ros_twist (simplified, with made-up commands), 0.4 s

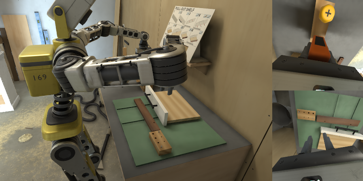R 428 -157 1073, 0 0 -100, -31 95 0, 36. L 542 420 989, 0 0 -100, -100 6 0, 42. Base. Camera 73 -743 1431, 30 83 -48, 94 -33 2

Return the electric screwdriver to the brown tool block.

right_twist: {linear: {x: 0.000, y: 0.000, z: 0.000}, angular: {x: 0.00, y: 0.00, z: 0.00}}
right_gripper: {position: 0.036}
left_twist: {linear: {x: 0.000, y: 0.000, z: -0.004}, angular: {x: 0.00, y: 0.00, z: 0.02}}
left_gripper: {position: 0.066}
cmd_vel: {linear: {x: 0.000, y: 0.000}, angular: {z: 0.000}}
